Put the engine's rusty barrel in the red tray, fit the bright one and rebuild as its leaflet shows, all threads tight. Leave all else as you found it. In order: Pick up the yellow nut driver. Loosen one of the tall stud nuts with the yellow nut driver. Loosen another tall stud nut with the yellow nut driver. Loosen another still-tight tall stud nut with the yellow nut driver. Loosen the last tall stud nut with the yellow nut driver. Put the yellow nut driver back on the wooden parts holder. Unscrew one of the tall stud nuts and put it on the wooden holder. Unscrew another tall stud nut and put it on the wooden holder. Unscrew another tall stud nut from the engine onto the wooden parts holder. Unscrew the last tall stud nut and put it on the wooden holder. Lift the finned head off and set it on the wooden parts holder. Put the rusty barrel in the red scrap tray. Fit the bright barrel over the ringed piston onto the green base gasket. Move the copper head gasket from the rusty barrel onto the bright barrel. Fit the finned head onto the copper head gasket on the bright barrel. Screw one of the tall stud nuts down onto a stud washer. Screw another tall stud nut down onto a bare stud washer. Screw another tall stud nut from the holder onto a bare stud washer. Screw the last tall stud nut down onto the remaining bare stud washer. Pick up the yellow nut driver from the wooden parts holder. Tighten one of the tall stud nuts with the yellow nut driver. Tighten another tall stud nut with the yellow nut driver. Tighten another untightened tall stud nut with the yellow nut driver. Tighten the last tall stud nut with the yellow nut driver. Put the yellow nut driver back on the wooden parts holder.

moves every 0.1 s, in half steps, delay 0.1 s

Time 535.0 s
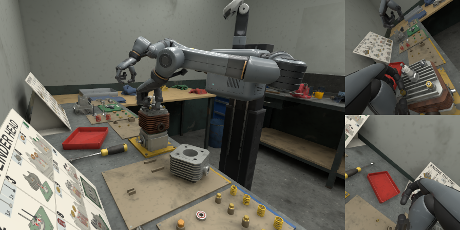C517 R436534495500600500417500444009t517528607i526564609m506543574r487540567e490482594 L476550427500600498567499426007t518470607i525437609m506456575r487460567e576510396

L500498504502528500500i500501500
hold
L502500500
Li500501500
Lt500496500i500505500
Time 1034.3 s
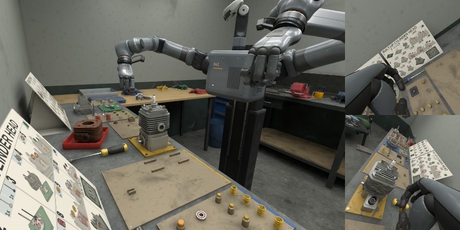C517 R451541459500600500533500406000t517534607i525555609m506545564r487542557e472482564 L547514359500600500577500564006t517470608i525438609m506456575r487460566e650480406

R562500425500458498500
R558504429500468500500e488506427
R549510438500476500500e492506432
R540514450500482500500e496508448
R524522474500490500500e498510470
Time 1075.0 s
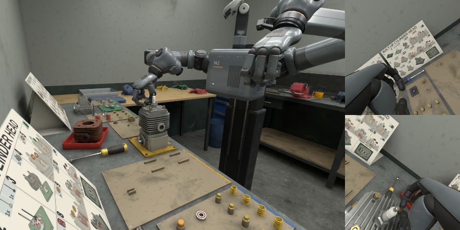C517 R467549442500600499408500460000t516536606i525556609m506545563r487542557e466502543 L547514359500600500577500564006t517470608i525438609m506456575r487460566e650479406

hold
hold
R500500500500500500500
hold
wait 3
R500504500500496500500t502505499i500494497
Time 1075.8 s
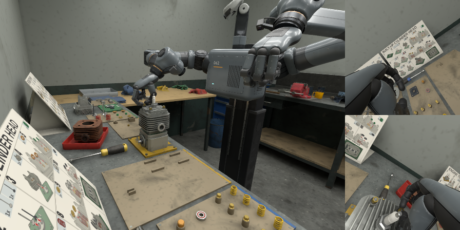C517 R467549442500600500405500468000t516536607i525556609m506545563r487542557e466502539 L547514359500600500577500564006t517470608i525438609m506456575r487460566e650479406

R500504500500486500500t500501500i500499500
R500506500502454498500t500499500i500501500
R498506498502420498500t500498500i500502500
R498504498500404498500t500497500i500502500e502488572
R498500498498400498500t500497500i500502500
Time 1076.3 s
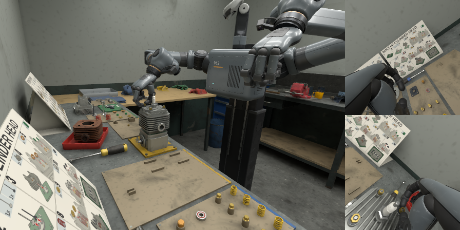C517 R467550441500600501434501425002t516533607i525558609m506545563r487542557e466501550 L547514359500600500577500564006t517470608i525438609m506456575r487460566e650479406

R498498498500402498500t500496500i500504500
R500498496500404498500t500498500i500504500
R500496496498408498500i500504499m500499502r500499502
R500496496498410498500t501500501i500501500m500499506r500499505
R500496496498406498500m500498507r500499505
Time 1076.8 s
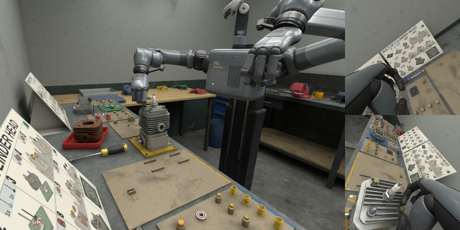C517 R466549441499600501515501401007t516530607i525563609m506544566r487541559e467499553 L547514359500600500577500564006t517470608i525438609m506456575r487460566e650479406

R502494496498404498500m500499507r500499506
R504496496498430498500m500500506r500499505
R504498498500468498500
Rr500500502
hold
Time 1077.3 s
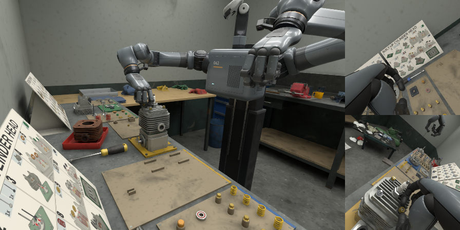C517 R467549440500600500560500420006t517530608i525562609m506543574r487540566e466503545 L546515359500600500577500564006t517470608i525438609m506456575r487460566e650479406

Rr500500501
hold
Rt501504500i500496500
Rt501505500i500495500
Ri499495500
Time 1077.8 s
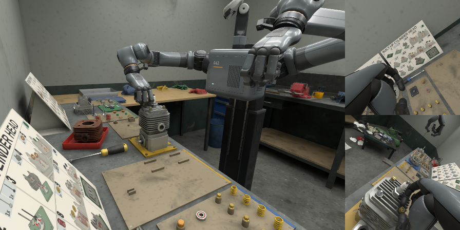C517 R467549440500600500560500420002t517533608i525559609m506544574r487540567e466503545 L546515359500600500577500564006t517470608i525438609m506456575r487460566e650479406

Rt500503500i500494500
Ri500499500
R498500500500502500500t500500499i500497498
Rt501504496i500494495m500500497r500500497
Rt501508495i499490494
R498500502500502500500m500500497r500500497
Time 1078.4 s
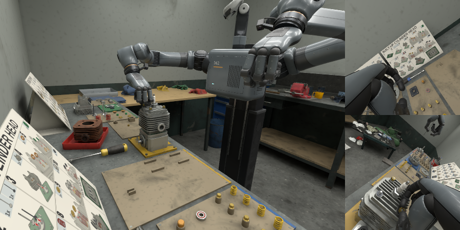C517 R467549440500600500560500420000t517535607i525557609m506544574r487540566e466503545 L547514359500600500577500564006t517470608i525438609m506456575r487460566e650479406

R498500502500504500500m500500497r500500497
R498500502500516500500m500500497r500500497
R496502504500552500500t502508497i499489494m500500497r500500497e501478536
R496502504500584502500m500500497r500500497
R497502506500592502500m500500497 L498500502
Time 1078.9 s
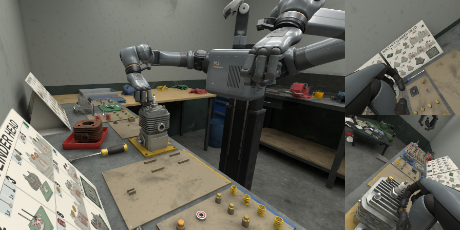C517 R466549440500600501536501407000t517536607i525557609m506544568r487540560e466499551 L547515359500600500577500564006t517470608i525438609m506456575r487460566e650479406

R497504508500592500500m500500497r500501498e504496530
R499504506498594500500e501522512
R499506506498598500500m500501498r500501498
R500506506498600500500
R502506506500600502500
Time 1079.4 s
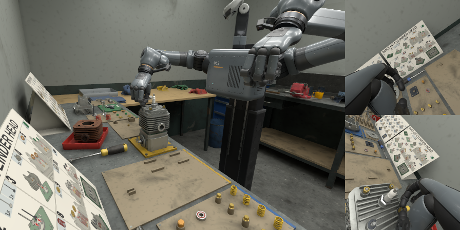C517 R466549441500600500451500413000t518536607i525557609m506544564r487541557e466502552 L546515359500600500577500564006t517470608i525438609m506456575r487460566e650479406

R502506504500598502500r500502499e496512432
R504506504500592500500e498500426 L500498500
R502504502502558500500
R502504502502522502500
hold
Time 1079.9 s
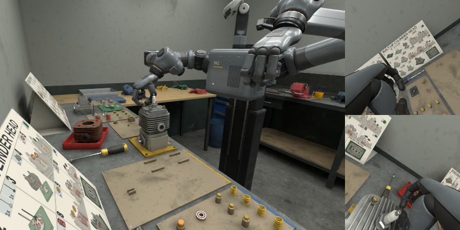C517 R467549442500600500406500467000t517535607i525556609m506545564r486543556e466503539 L547514359500600500577500564006t517470608i525438609m506456575r487460566e650479406

hold
R500500500500500500500 L500500500
hold
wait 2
R500502500500496500500t501507497i500492495
R500504500502484498500t501503499i500496498
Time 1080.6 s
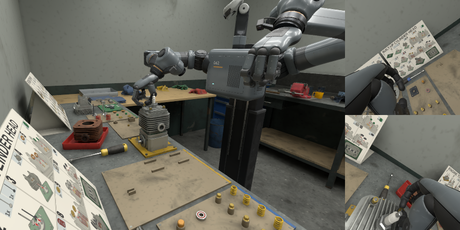C517 R467549442500600499405499468000t517535607i525556609m506545564r486543556e466503539 L547514359500600500577500564006t517470608i525438609m506456575r487460566e650479406

R500504500502452498500t500499500i500501500
R498504500500420498500
R498504500500404498500t500498500i500502500e502488570 Le502500500
R498502498500402498500t500497500i500502500
R498500498500402498500t500495500i500504500
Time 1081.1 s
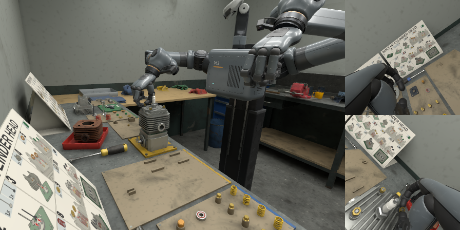C517 R467550442500600501441501419002t518533607i525558609m506545564r486543556e466501553 L546514359500600500577500564006t517470608i525438609m506456575r487460566e650479406

R500498498498404498500t500497500
R500496496498408498500t500499500i500504499m500500502r500499502
R500496496498408498500i500502499m500499505r500498505
R500496496498406498500i500501500m500500506r500497506
R502498496500404498500m500500506r500498507
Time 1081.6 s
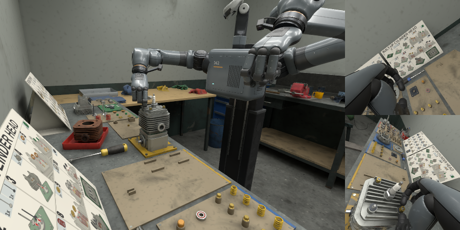C517 R466549441499600501524501403007t518530607i525563609m506544567r487542559e466501551 L547514359500600500577500564006t517470608i525438609m506456575r487460566e650479406

R504496496500430498500m500500506r500499505
R504498498500470498500i500499500r500500504
hold
Rm500500501
hold
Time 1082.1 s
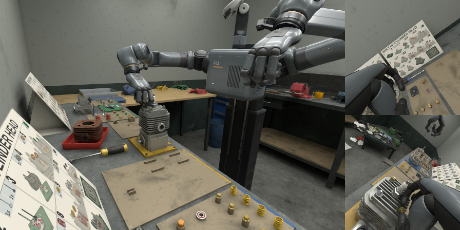C517 R467549440500600500560500420006t518530607i525562609m506544574r487540566e466504545 L547515359500600500577500564006t517470608i525438609m506456575r487460566e650479406

R500500500500500500500
Rt500503501i500496500
Rt500504501i500495500
Ri500495500
Rt500503500i500495500
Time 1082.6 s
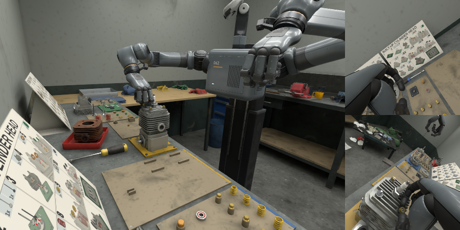C517 R467549440500600500560500420002t518533608i525559609m506544575r487540566e466504545 L547515359500600500577500564006t517470608i525438609m506456575r487460566e650479406

R498500500t500503500i500500499
R498500500500502500500t500503499
Rt500501499i500496498
Rt500504497i499491497m500500497r500500497
R500500500500502500500
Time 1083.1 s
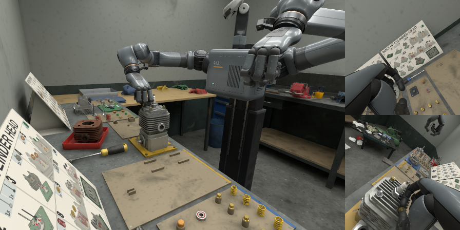C517 R467549440500600500559500420000t517535608i525558609m506544574r487540566e466504545 L547514359500600500577500564006t517470608i525438609m506456575r487460566e650479406

R498502502500504500500t501504498m500500497r500500497
R496502502500516500500t501506497i499493495m500500497r500500497e499488512
R494504504500552500500t502507497i500492495m500500497r500500497
R495504506500584502500t502508496i499491494m500500497r500500497
R495504508500592502500i499490494m500500497r500500497 L498500502
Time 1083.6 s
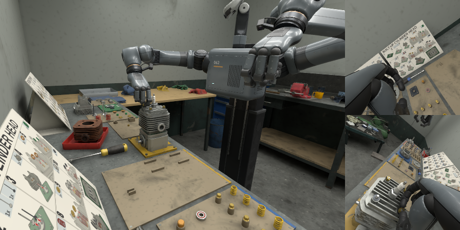C517 R467549440499600500528501404000t517535607i525557609m506544569r487540561e466500551 L547515359500600500577500564006t517470608i525438609m506456575r487460566e650478406

R497506506500592500500m500500497e504496530
R499506506500594500500m500500497r500501498e501520514 Le500504498
R499506508498598500500m500500497r500501498
R499506508498600500500
R500506506500600502500
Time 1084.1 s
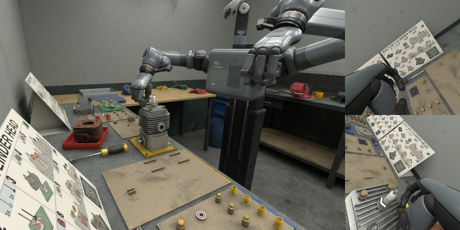C517 R467549441501600500443500418000t517535607i525557609m506544564r487541557e466502552 L547515359500600500577500564006t517470608i525438609m506456575r487460566e650479406

R502506506500600502500m500501499r500501499
R502506506500592502500e500500428
R502506504500558502500
R500504502502522500500
L500498502
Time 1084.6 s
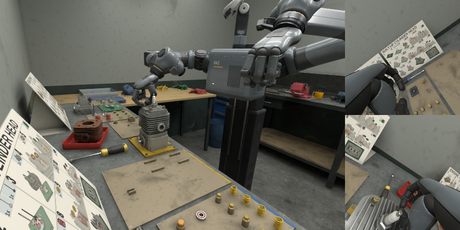C517 R467549442500600500405500468000t516535607i525556609m506545563r486542556e466503539 L547515359500600500577500564006t517470608i525438609m506456575r487460566e650479406

hold
R498500502500500500500
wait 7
Rt503508497r500501500
R500502502500496500500t502504499i500496498
R500504502500486500500t500499500i500501500r500499500
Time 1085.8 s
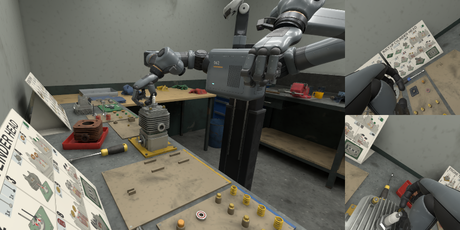C517 R467549442500600500405500467000t516535607i525556609m506545563r486543556e466503539 L547514359500600500577500564006t517470608i525438609m506456575r487460566e650479406

R500506502500454500500r500499500
R498504500500420498500t500498500i500502500
R496502500500404498500t500497500i500502500e504486572
R498498498500400498500t500496500i500503500
R500498498500402498500t500498500i500503500
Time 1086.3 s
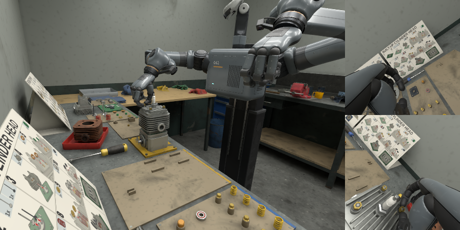C517 R466550442500600501441501420003t517532607i525559609m506545563r487542556e466502550 L546514359500600500577500564006t517470608i525438609m506456575r487460566e650479406

R500498496498404498500i500503500
R500496494498406498500i500501500
R500494496498408498500i500501500m500499505r500499504
R502494496498408498500m500498507r500498506
R502496496498404498500t501500501m500498507r500498506
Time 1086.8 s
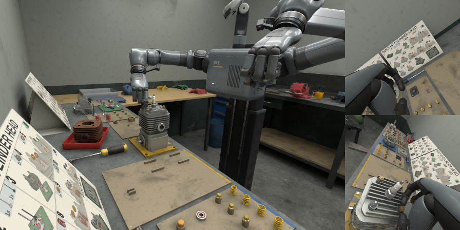C517 R466549441499600501532501405006t516531607i525562609m506544568r487541560e466501551 L546514359500600500577500564006t517470608i525438609m506456575r487460566e650478406

R504496496498430498500m500500506r500500506
R504496498500470498500m500501505
R502498500r500500503
hold
Rr500500501
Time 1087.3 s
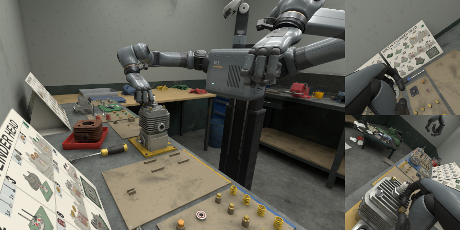C517 R467549441500600500560500420006t517531608i525562609m506544575r487540566e466504545 L547514359500600500577500564006t517470608i525438609m506456575r487460566e650478406

hold
Rt500504500i500496500
Rt500505500i500495500
Ri500495500
Rt500503500
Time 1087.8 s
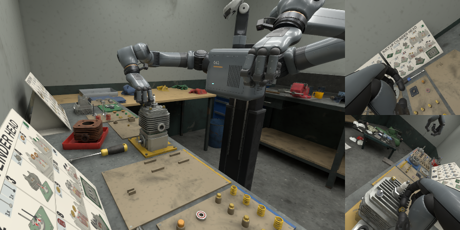C517 R467549440500600500560500420000t517535608i525559609m506544575r487540567e466504545 L547514359500600500577500564006t517470608i525438609m506456575r487460566e650479406

Rt500502500i500500499
Rt500500499i500497499
Rt501503497i500493497m500500498r500500498
R500500500500502500500t501507496i499490495m500500497r500500497
Rt501507496m500500497r500500497
R498500502500504500500t501508497i499490495m500500497r500500497
R498500502500516500500m500500497r500500497
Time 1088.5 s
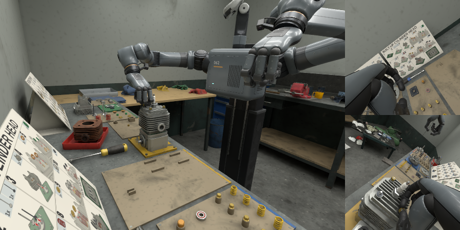C517 R467549440500600500559500419000t517536607i525557609m506544572r487540564e466504545 L547514359500600500577500564006t517470608i525438609m506456575r487460566e650479406

R496502502500552500500m500500497r500500497e501480536
R494504504500584502500t502508496i499490494m500500497r500500497
R495504506500592502500
R497506506498592500500m500500497r500501497e504498530
R497506506498594500500e501524512
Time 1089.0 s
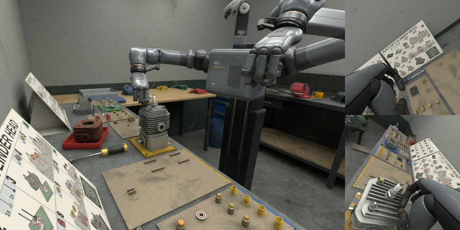C517 R467549441499600501503501400000t517536607i525556609m506544567r487540559e467499555 L547514359500600500577500564006t517470608i525438609m506456575r487460566e650479406

R499506506500598500500m500500497
R499506506500600500500t502508497m500501498r500501499
R500506506498600502500
R500506506500600502500e496510432
R502506504500592500500e500496426
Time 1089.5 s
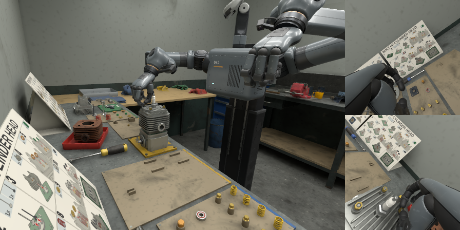C517 R467549442500600500422500437000t517536607i525556609m506545564r487542557e466504545 L547515359500600500577500564006t517470608i525438609m506456575r487460566e650479406

R500506504500558502500
hold
R500506504502504500500
hold
hold
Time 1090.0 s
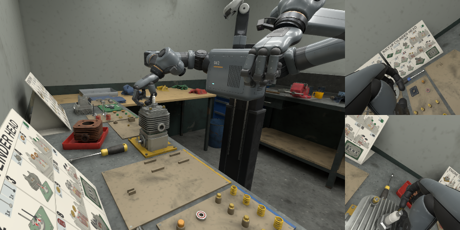C517 R467549442500600499405499468000t517536607i525556609m506545564r487542557e466504539 L547514359500600500577500564006t517470608i525438609m506456575r487460566e650479406

R500500500500500500500
hold
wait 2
R498504502500496500500t502507497i500491494
R498506504502486500500t501503499i500496498
R498506502502454498500t500499500i500501500
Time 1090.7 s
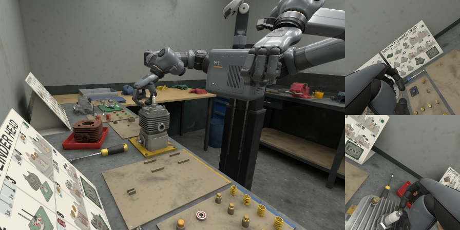C517 R467549442499600500407499463000t517536607i525556609m506545564r487542557e466504540 L547514359500600500577500564006t517470608i525438609m506456575r487460566e650479406

R496506502502420498500i500501500
R496504502500404498500t500498500i500502500e504486574
R498502498500402498500t500497500i500502500
R500500496500402498500t500495500i500504500m500500501
R500498496498404498500t500497500i500504499m500499505r500499505
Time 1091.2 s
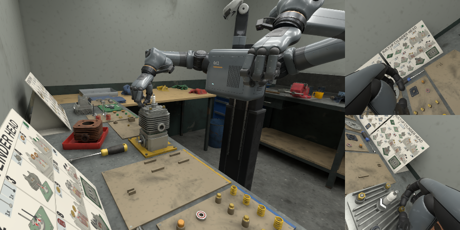C517 R466550442500600501456501410003t517533607i525560610m506545564r487542557e466501553 L546514359500600500577500564006t517470608i525438609m506456575r487460566e650479406

R500496496498406498500t500498501m500498507
R500496498498408498500i500501500m500499507r500499505
R500496496498406498500m500500506r500499505
R502496496500404498500r500499504
R504496496500430498500r500500503
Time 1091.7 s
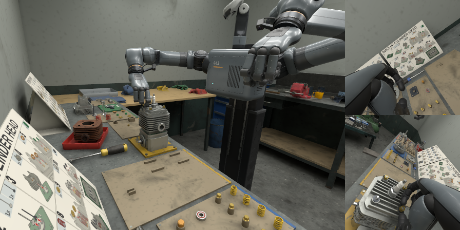C517 R466549441499600500549501413007t517530608i525563609m506544574r487540565e466503548 L546514359500600500577500564006t517470608i525438609m506456575r487460566e650479406

R504496498500470498500m500500501
R502498500r500500501
hold
hold
hold
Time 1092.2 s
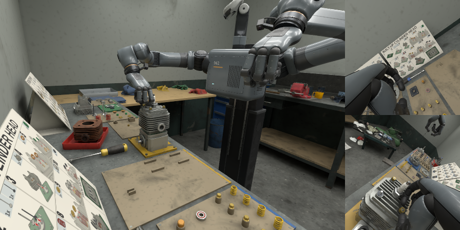C517 R467549441500600500560500420007t517530608i525563609m506544575r487540566e466504545 L547514359500600500577500564006t517470608i525438609m506456575r487460566e650479406

Rt501504500i500496500
R498502500i500495500
Rt500504500i499495500
R500500500t500503500i500495500
Ri500500499
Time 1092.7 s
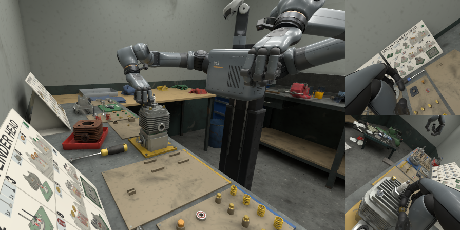C517 R467549440500600500560500420000t517534608i525558610m506544575r487540567e466504544 L547514359500600500577500564006t517470608i525438609m506456575r487460566e650479406

Rt500503500
R498500502500502500500t501501498i500495497
Rt501504497i500492497m500500497r500500497
R500500500500504500500t500501498i499493498
R498500502500510500500t500502499i499493497m500500497r500500497
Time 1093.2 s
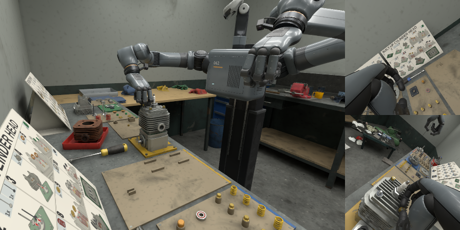C517 R467549440500600500558500419000t517535607i525557609m506544572r487540564e466504545 L547514359500600500577500564006t517470608i525438609m506456575r487460566e650479406

R496502504500544500500i500495498m500500497r500500497e501480534
R494504504500580502500i500495497m500500497r500500497
R497504506498592502500t501505498i499494496m500500497r500500497
R499504506498592500500t501506498i499492496m500500497r500500497e505492534
R499504506500594500500t501507497i499491495m500500497e501516516
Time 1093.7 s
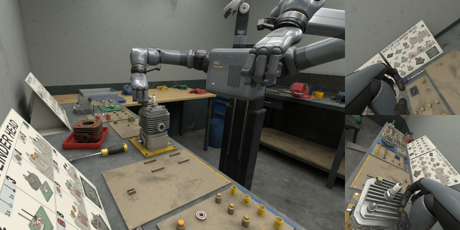C517 R466549441500600501497501400000t517535607i525557609m506544568r487540560e467499554 L547514359500600500577500564006t517470608i525438609m506456575r487460566e650479406

R500504506500596500500t502507497i499490495m500500497r500501498
R500506506498598502500m500500497r500501498
R500506506498600502500m500501498
R502506504500600502500r500501499
R502506504500596502500e500510424
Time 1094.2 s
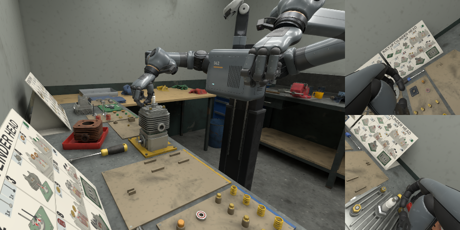C517 R467549442500600500419500441000t517535607i525557609m506545564r487541557e466504546 L547514359500600500577500564006t517470608i525438609m506456575r487460566e650479406

R502506504500566502500e501496444
hold
R500504502502506500500
hold
hold
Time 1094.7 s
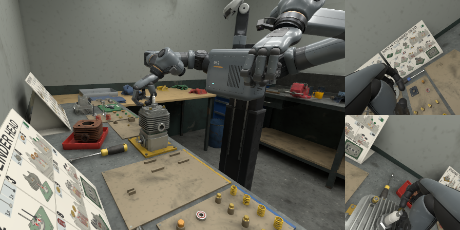C517 R467549442500600500405500467000t517535607i525556609m506545564r487542557e466504539 L547514359500600500577500564006t517470608i525438609m506456575r487460566e650479406

R500500500500500500500
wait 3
Rr500501500
R500502500500496500500t501504499i500496498
R500504502500486500500t500499500i500500501r500499500
R498506500500454498500i500501500r500499500
R498504500502420498500t500498500i500502500
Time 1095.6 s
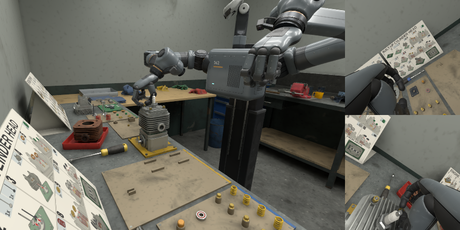C517 R467549442500600500409500459000t517534607i525556610m506545564r487542557e466503543 L547514359500600500577500564006t517470608i525438609m506456575r487460566e650479406

R498502500500404498500t500497500i500503500e502488572
R498500498500400498500t500496500i500504500
R498500498500402498500t500498500i500505500
R500498496498404498500
R500496496498408498500i500503500m500499502r500500502
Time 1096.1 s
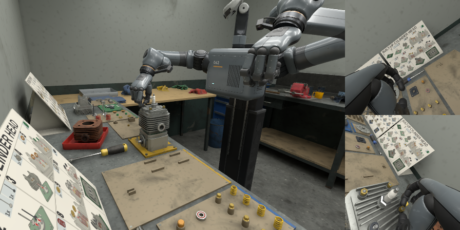C517 R466550442500600501473501404006t516530607i525561609m506545564r487542557e467500555 L546514359500600500577500564006t517470608i525438609m506456575r487460566e650478406

R500496496498410498500i500501500m500499505r500499505
R502496496498406498500m500499507r500499505
R502496496500404498500t501500501m500500506r500499506
R502496496500430498500m500500505r500499505
R502496498498470498500m500500504
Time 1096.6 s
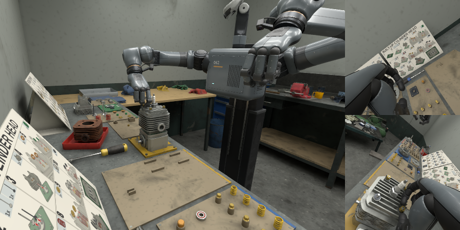C517 R466549440500600500555500416006t517530607i525563609m506543571r487540564e466504545 L546514359500600500577500564006t517470608i525438609m506456575r487460566e650478406

R502498500500494500500r500500502
hold
Ri500499500
Rt500504500i500495500
hold
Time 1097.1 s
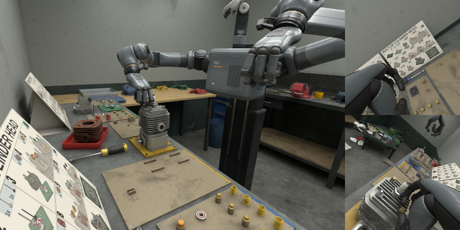C517 R467549440500600500560500420006t517530608i525563609m506543575r487540566e466504544 L547514359500600500577500564006t517470608i525438609m506456575r487460566e650478406

R500500500t500504500i500495500
Rt500503500i500495500
Ri500500499
R498500500500502500500t500500499i500497498
Rt501504497i500494496m500500498r500500498
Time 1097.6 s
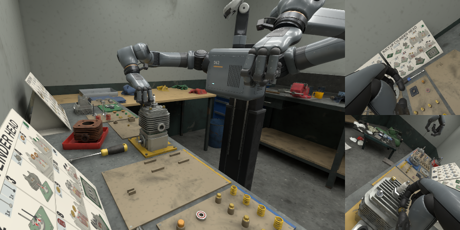C517 R467549440500600500560500420000t517535608i525558609m506543575r487540566e466504544 L547514359500600500577500564006t517470608i525438609m506456575r487460566e650478406

R500500502500502500500t501507495i499490495m500500497r500500497
R500500502500502500500t501507496m500500497
R498500502500504500500t501508496i499490495m500500497r500500497
R498502502500532500500t502506497i499492496m500500497r500500497e500486524
R496502504500572502500t502506498m500500497
